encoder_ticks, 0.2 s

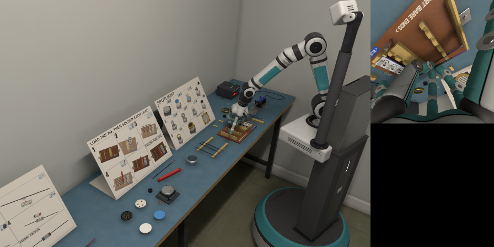R joints -40 13 127 -13 26 35, 436 285 60, 25 8 -96, 93 27 26, 6, tips 0 -6 145, 116 -38 125, 8 12 148, -7 10 147, -109 -35 131. Torso joints 587. Base. Camera -687 1547 1105, 66 -52 -53, -61 -79 1
1591,2199,3489,1899,2349,2442,6,0,-6,145,116,-38,125,8,12,148,-7,10,147,-109,-35,131,587,0,0,2048

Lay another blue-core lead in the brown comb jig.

1589,2199,3489,1899,2350,2444,0,0,-1,142,116,-38,125,8,10,147,-5,6,145,-111,-36,130,587,0,0,2048
